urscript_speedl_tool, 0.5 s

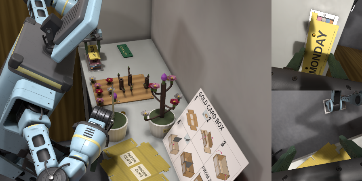R -162 1104 1043, -20 98 -1, -6 0 100, 110. L -238 1106 1861, 1 100 0, -97 1 -24, 57. Base. Camera 1183, 0 60 80, 100 0 0

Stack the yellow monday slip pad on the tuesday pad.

speedl(in_tool([0.000, 0.000, 0.000, 0.00, 0.00, 0.00]), a=5) # right
rq_move(0) # right
speedl(in_tool([-0.002, 0.000, 0.008, 0.00, 0.00, 0.00]), a=5) # left
rq_move(136) # left
set_base([0.000, 0.000, 0.000])
